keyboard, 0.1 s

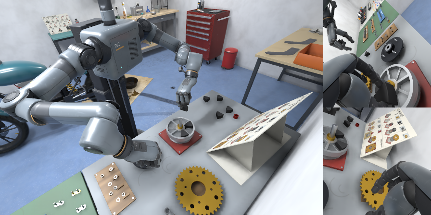R -71 478 267, 1 100 0, 98 -1 21, 20, tips 17 21 124, 26 72 125, 6 44 75, -13 40 66. L 89 499 588, 13 97 -23, 64 9 77, 14, tips 17 -25 123, 25 -67 125, 6 -44 66, -13 -42 58. Base. Camera 668, -4 66 75, 100 6 0

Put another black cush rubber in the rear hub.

L> a8 r5 s4 e4 x14
